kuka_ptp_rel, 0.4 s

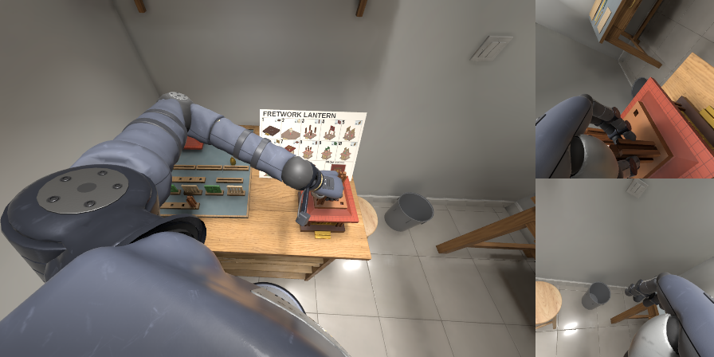R joints -20 132 28 111 101 -50 46, 529 -289 531, 0 0 -100, 100 0 0, 96, tips 15 -12 123, 21 106 124, 4 106 125, -13 107 122, -28 104 102. L joints 66 43 -97 122 26 -55 32, 460 76 214, 29 17 -94, -53 85 -1, 14, tips 15 -33 124, 24 -62 125, 7 -62 125, -10 -43 56, -22 -42 51. Torso joints 898. Base. Head 35 56. Camera 108 42 767, 46 32 -83, 58 -82 0

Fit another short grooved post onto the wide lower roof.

R: PTP_REL {A1 -0.08, A2 0.14, A3 0.06, A4 -0.05, A5 0.03, A6 0.02, A7 0.07}
L: PTP_REL {A1 -0.53, A2 -0.04, A3 -0.14, A4 -0.57, A5 -0.58, A6 0.55, A7 0.02}
L: GRIP(0.5)
L: SET_thumb({thumb_x 1.1, thumb_y 0.2, thumb_z 0.1})
